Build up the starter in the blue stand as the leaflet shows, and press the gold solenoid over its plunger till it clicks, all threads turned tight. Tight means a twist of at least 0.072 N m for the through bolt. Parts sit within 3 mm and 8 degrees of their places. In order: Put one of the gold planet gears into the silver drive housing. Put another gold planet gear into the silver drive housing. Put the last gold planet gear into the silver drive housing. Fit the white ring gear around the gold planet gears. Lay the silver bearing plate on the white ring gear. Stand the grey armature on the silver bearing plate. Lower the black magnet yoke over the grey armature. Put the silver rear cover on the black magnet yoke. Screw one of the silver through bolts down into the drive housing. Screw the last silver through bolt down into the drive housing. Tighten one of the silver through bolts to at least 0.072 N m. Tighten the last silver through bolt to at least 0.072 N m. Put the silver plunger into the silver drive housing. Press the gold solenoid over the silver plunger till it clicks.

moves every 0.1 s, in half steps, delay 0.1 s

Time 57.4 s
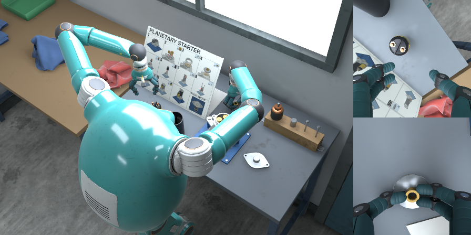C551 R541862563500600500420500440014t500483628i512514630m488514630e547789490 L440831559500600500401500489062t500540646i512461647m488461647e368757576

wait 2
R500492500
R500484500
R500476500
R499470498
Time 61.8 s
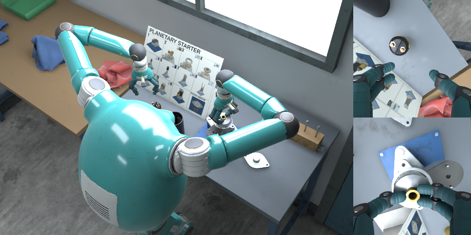C551 R524833519499600500420499440017t500482629i512516630m488515631e571773460 L440831559500600500401500489062t500540646i512461647m488461647e368757576

Rt500495500
hold
hold
hold
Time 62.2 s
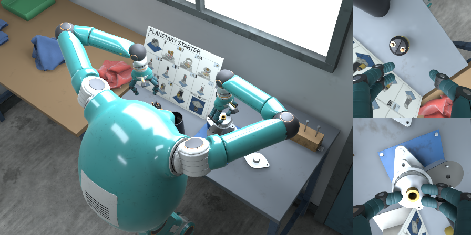C551 R524833519499600500420499440030t500476629i512523631m488523631e571773460 L440831559500600500401500489062t500540646i512461647m488461647e368757576

R500494500
R500482500
R511472502t500493501i500508500m500508500
R529466506t500489506i500515509m500514509
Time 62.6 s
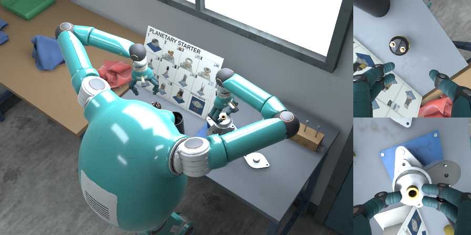C551 R524830519499600500420499440031t500475629i512523631m488523631e571772460 L440831559500600500401500489062t500540646i512461647m488461647e368757576

R555466512t500487509
R582466517i500510507m500510507
R599470520
R605476522m500502501
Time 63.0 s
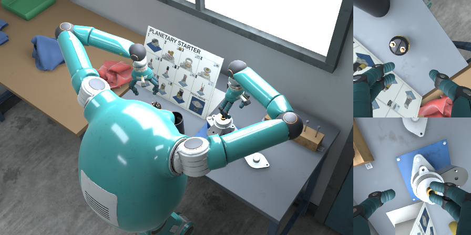C551 R538823522499600500420499441059t500462638i512538639m488538639e572768456 L440831559500600500401500489062t500540646i512461647m488461647e368757576

R608482523
R608486523502500499500
R605490522t500499500e500490500
R597494521e498490507
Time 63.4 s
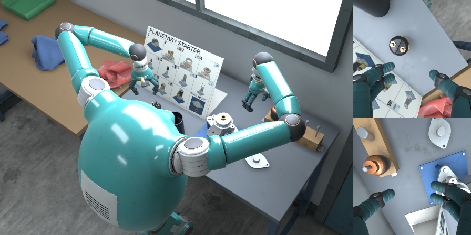C551 R561819527498600500420499440061t500461639i512539640m488539640e573766453 L440831559500600500401500489062t500540646i512461647m488461647e368757575

R585498518
R571502515500500497500
R553508511
R535512507
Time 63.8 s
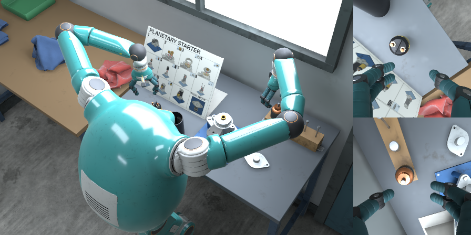C551 R578818530499600500420499440062t500460639i512539640m488539640e572765455 L440831559500600500401500489062t500540646i512461647m488461647e368757576

R520512503
hold
hold
R500500500
hold
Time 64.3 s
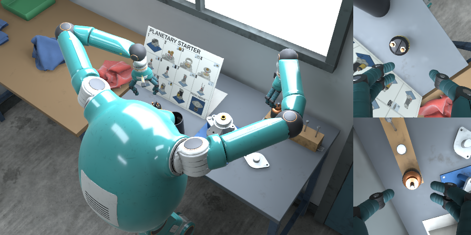C551 R582820531500600500420500440062t500460639i512539640m488539640e572767457 L440831559500600500401500489062t500540646i512461647m488461647e368757576

R500506500
R500516500
R500530500
R501544502
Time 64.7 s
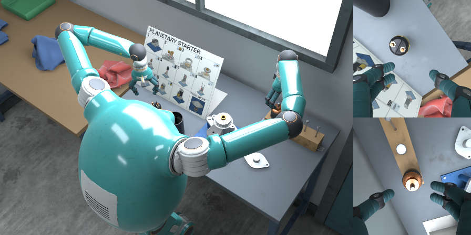C551 R582823531500600500420500440062t500460639i512539640m488539640e572767457 L440831559500600500401500489062t500540646i512461647m488461647e368757576

R501552502
R500552500
R500546500
R500536500502500499500
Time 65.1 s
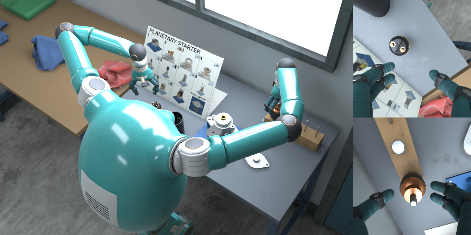C551 R582833531499600500420500440062t500460639i512539640m488539640e572772457 L440831559500600500401500489062t500540646i512461647m488461647e368757576

R500528500
R500520500
R500512500
hold
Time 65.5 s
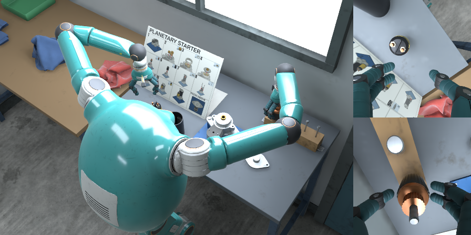C551 R582839531500600501420501440062t500460639i512539640m488539640e572776457 L440831559500600500401500489062t500540646i512461647m488461647e368757576

hold
R500500500t500502498i500495494m500496494
Rt500505493i500495493m500495493
Ri500495493m500495493
Ri500496495m500495495
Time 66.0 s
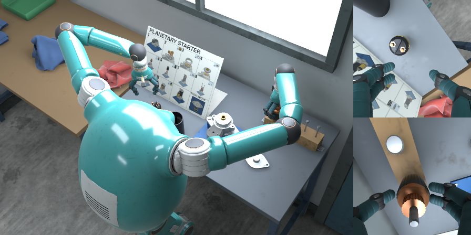C551 R582839531500600501420501441053t500464635i512534634m488535634e572776457 L440831559500600500401500489062t500540646i512461647m488461647e368757576

Rt500501498i500495497m500495497
Rt500501499i500495499m500495499
Rt500502498i500501500m500501500
Rt500503498
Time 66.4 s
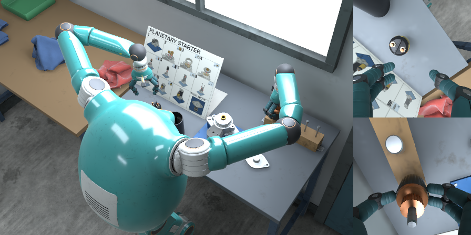C551 R582839531500600501420501440047t500466631i512530631m488530631e572776457 L440831559500600500401500489062t500540646i512461647m488461647e368757576

Rt500504499
Rt500504500
Rt500502500i500496499m500496499
Rt500508498i500490497m500490497
Rt500515495i500484495m500484495
Rt500517493i500484494m500484494
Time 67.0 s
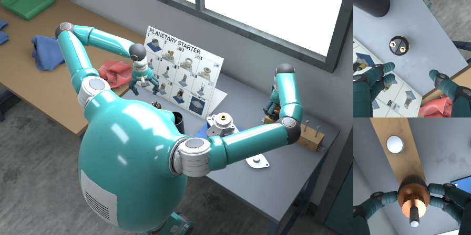C551 R582839531500600501420501440045t500469630i512532631m488531631e572776457 L440831559500600500401500489062t500540646i512461647m488461647e368757576

R502498499t500519491i500482493m500483493
R502490499
R500476500
R500458503
R498448501e500468500
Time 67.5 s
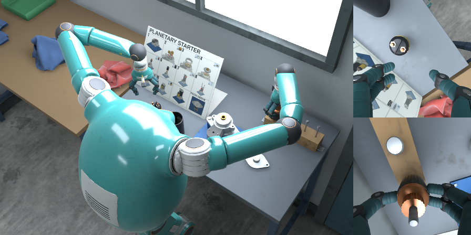C551 R582838531500600501420500441043t500470630i512530631m488530631e572776456 L440831559500600500401500489062t500540646i512461647m488461647e368757576

R489444498
R476448495
R454456491
R435458486
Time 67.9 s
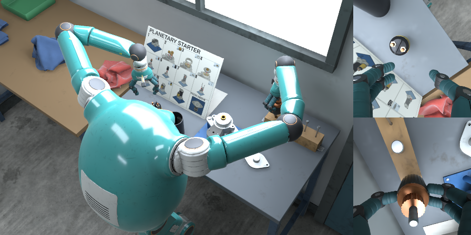C551 R580828531500600501420501441043t500470630i512530631m488530631e572770455 L440831559500600500401500489062t500540646i512461647m488461647e368757575

R418456483
R409458480
R401462480
R401464480
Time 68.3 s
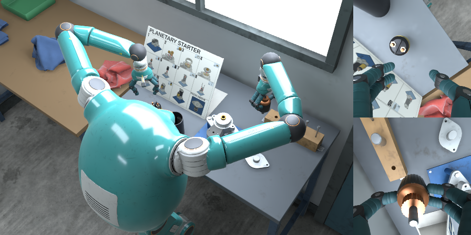C551 R564820527500600501420501441043t500470630i512530631m488530631e573766452 L440831559500600500401500489062t500540646i512461647m488461647e368757575

R403468479e496480508
R403472479e493482515
R411476480e494486519
R420482482e494490522
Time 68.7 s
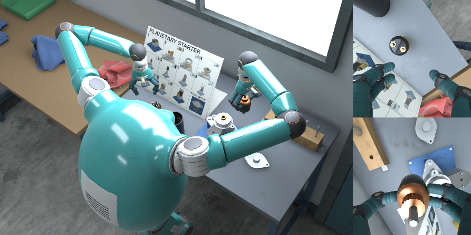C551 R543814523501600501420501441043t500470630i512530631m488530631e573763454 L440831559500600500401500489062t500540646i512461647m488461647e368757575

R432488485e492494523
R445490488e491494519
R460500492e493500515
R475506496e495502511
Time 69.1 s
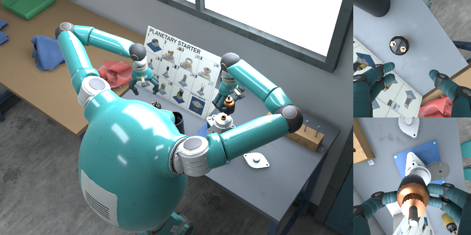C551 R528812519500600501420501441043t500470630i512530631m488530631e571761458 L440831559500600500401500489062t500540646i512461647m488461647e368757575

R489504498e499502506
hold
hold
hold
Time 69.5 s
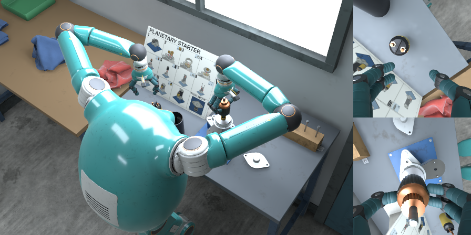C551 R524813519500600501420500441043t500470630i512530631m488530631e571762460 L440831559500600500401500489062t500540646i512461647m488461647e368757576

hold
R498496501
R497496502
R497500502
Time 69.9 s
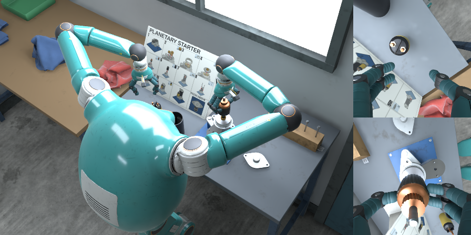C551 R524813519500600501420500441043t500470630i512530631m488530631e571762460 L440831559500600500401500489062t500540646i512461647m488461647e368757576

R498504501
R499508498
R499506498
R500506500
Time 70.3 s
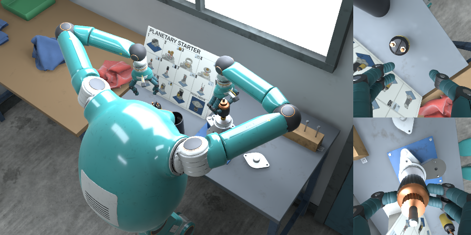C551 R524815519500600501420500441043t500470630i512530631m488530631e570763460 L440831559500600500401500489062t500540646i512461647m488461647e368757576

R500506500
R500506500499500498500
R500506500
R500506500
